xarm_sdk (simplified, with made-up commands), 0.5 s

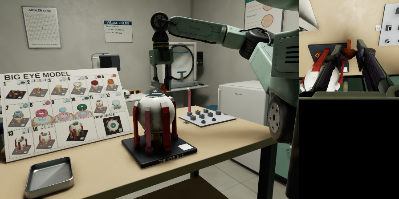R 658 169 182, -3 0 -100, 11 -99 0, 32. Base. Camera -59 412 282, 95 -25 -20, -26 -96 -4
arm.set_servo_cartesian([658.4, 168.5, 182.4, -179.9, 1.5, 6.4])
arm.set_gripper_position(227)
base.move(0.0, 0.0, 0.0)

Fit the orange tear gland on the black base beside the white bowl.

arm.set_servo_cartesian([590.4, 303.1, 168.0, -179.6, 2.0, 45.7])
arm.set_gripper_position(166)
